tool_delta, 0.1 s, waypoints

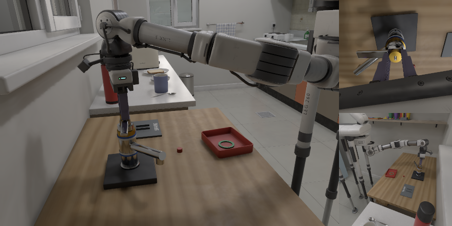R -132 234 637, 0 100 0, -29 0 96, 24. Base. Camera 413, -2 35 94, 100 5 0

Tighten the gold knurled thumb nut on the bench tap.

R500500499500500548489 B500500500
